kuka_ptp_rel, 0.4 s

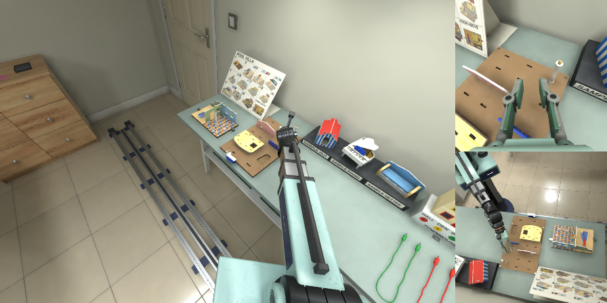R joints -1 82 59 59 -21 -30 -154, 805 -34 84, 80 -17 -58, -21 -98 0, 28. Torso joints 618. Base. Camera 31 180 789, 64 8 -77, 13 -99 0

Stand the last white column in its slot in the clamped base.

PTP_REL {A1 3.48, A2 -1.12, A3 7.2, A4 7.2, A5 5.14, A6 2.06, A7 -6.42}
